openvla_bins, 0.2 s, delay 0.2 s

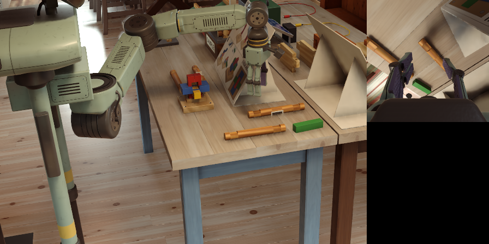R 248 -118 1851, 9 86 50, 49 -48 73, 67. Base. Camera 852, -7 -89 -45

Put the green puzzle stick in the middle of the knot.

164 137 113 129 91 109 80 128 128 128
